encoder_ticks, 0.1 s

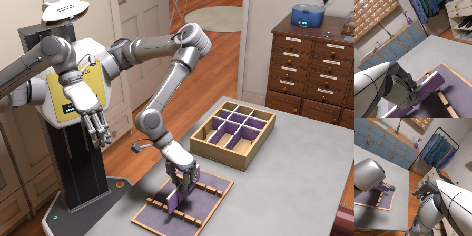R joints 95 59 -48 107 -101 102 -115, 550 -119 309, 0 0 -100, 100 0 0, 104, tips 9 -10 133, 25 112 135, 7 113 135, -11 113 131. L joints 108 41 -109 109 64 -71 119, 697 69 89, 4 1 -100, -93 -37 -4, 1, tips 17 -41 134, 25 -58 135, 6 -58 135, -11 -57 132. Torso joints 598. Base. Camera 1366 -418 893, -68 49 -55, 60 80 -3
3128,2716,1498,3266,895,3209,745,104,9,-10,133,25,112,135,7,113,135,-11,113,131,3275,2519,803,3285,2772,1242,3407,1,17,-41,134,25,-58,135,6,-58,135,-11,-57,132,598,0,0,2048

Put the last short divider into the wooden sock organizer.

3129,2716,1498,3266,895,3210,745,104,9,-10,133,25,112,135,7,113,135,-11,113,131,3315,2555,823,3304,2818,1229,3366,0,19,-59,127,23,-50,132,6,-52,132,-11,-54,130,598,0,0,2048
